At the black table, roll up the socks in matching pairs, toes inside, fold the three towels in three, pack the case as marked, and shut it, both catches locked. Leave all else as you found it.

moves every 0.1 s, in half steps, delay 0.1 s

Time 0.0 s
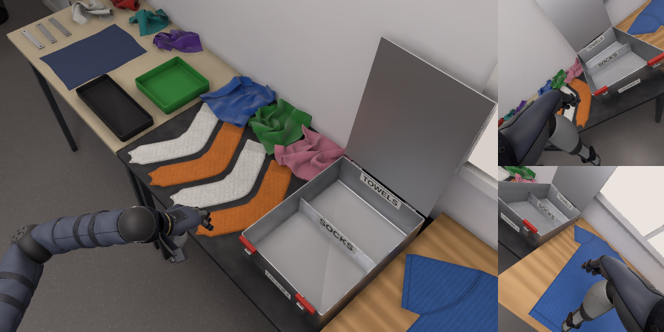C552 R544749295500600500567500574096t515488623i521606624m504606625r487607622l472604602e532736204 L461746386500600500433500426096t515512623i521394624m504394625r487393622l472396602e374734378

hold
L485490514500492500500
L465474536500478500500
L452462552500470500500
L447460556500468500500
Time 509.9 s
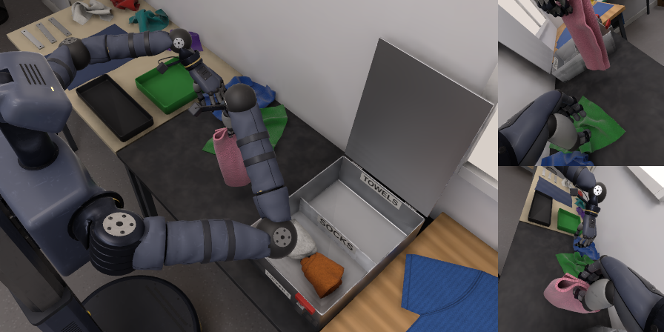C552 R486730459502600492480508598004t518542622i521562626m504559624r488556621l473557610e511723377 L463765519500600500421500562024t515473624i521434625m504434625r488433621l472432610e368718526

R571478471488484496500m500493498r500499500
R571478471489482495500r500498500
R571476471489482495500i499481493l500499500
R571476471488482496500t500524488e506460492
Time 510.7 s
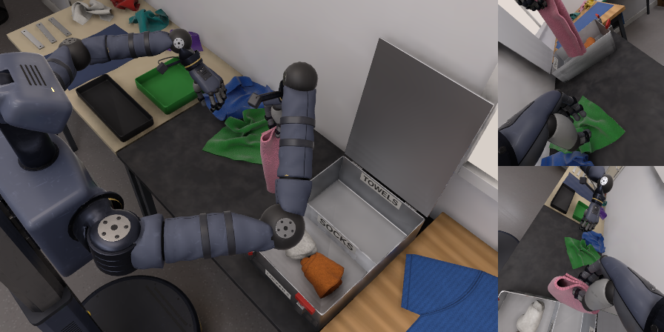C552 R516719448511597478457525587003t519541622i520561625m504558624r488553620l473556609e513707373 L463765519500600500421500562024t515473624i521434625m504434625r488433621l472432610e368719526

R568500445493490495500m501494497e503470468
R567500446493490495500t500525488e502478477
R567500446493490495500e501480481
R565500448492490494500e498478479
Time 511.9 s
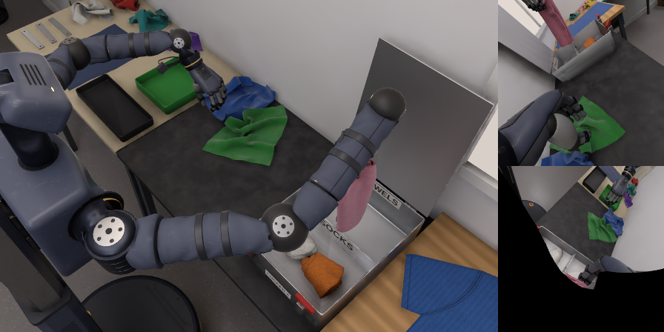C552 R560718414526591468442541571003t519541623i520561626m504558624r488553620l473555609e513694366 L463765519500600500421500562024t515473624i521434625m504434625r488433621l472432610e368718526

hold
R499498502
hold
hold
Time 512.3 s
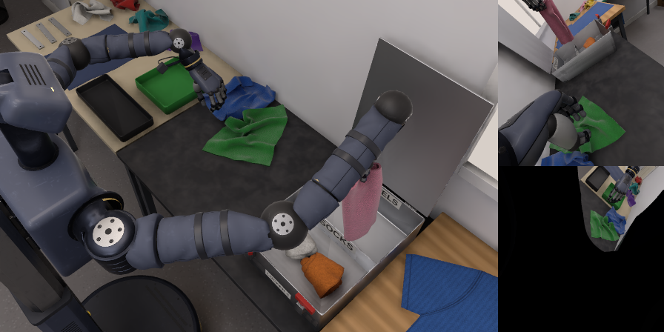C552 R562718413527591468442542570003t519541623i520561626m504558624r488553620l473555609e513694366 L463765519500600500421500562024t515473624i521434625m504434625r488433621l472432610e368718526

hold
hold
hold
hold
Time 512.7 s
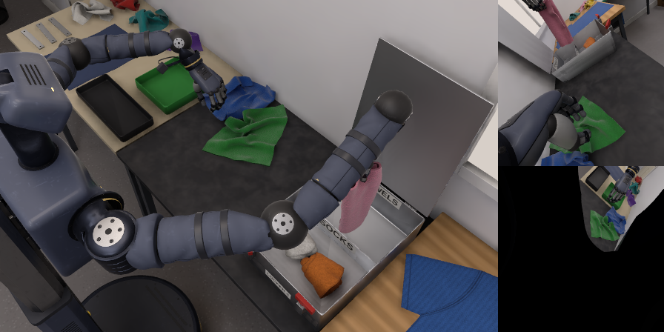C552 R562718413527591468442542570003t519541623i520561626m505558624r488553620l473555609e513694366 L463765519500600500421500562024t515473624i521434625m504434625r488433621l472432610e368718526

hold
hold
hold
hold
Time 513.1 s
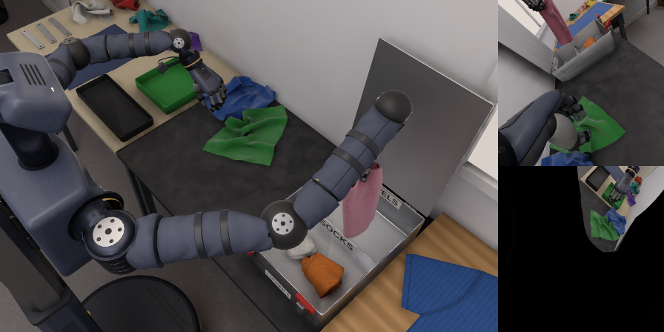C552 R562718413527591468442542570003t519541623i520561626m505558624r488553620l473555609e513694366 L463765519500600500421500562024t515473624i521434625m504434625r488433621l472432610e368718526

hold
hold
hold
hold
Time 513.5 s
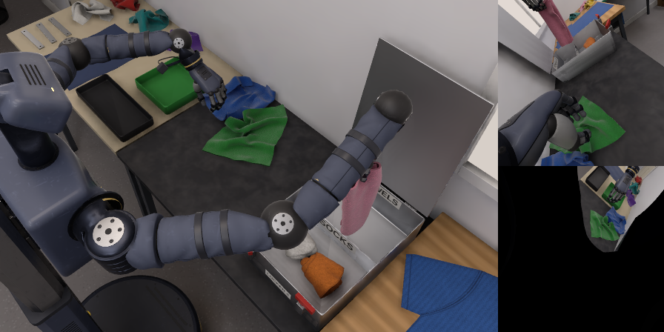C552 R562718413527591468442542570003t519541623i520561626m505558624r488553620l473555609e513694366 L463765519500600500421500562024t515473624i521434625m504434625r488433621l472432610e368718526

hold
hold
hold
hold
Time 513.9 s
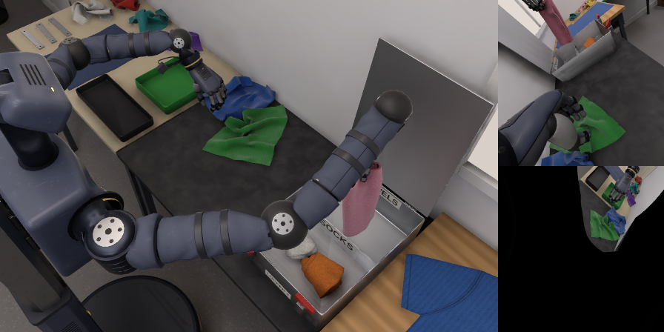C552 R562718413527591468442542570003t519541623i520561626m505558624r488553620l473555609e513694366 L463765519500600500421500562024t515473624i521434625m504434625r488433621l472432610e368718526

hold
hold
hold
hold
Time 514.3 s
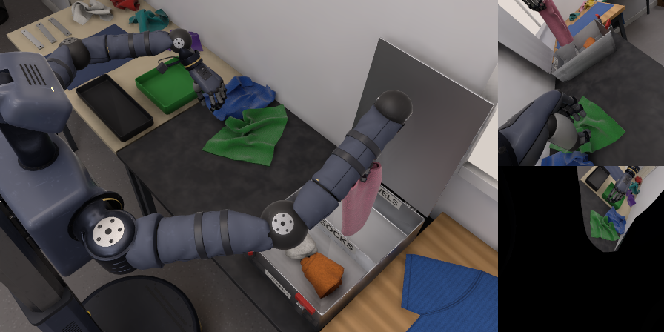C552 R562718413527591468442542570003t519541623i520561626m505558624r488553620l473555609e513694366 L463765519500600500421500562024t515473624i521434625m504434625r488433621l472432610e368718526

hold
hold
hold
hold
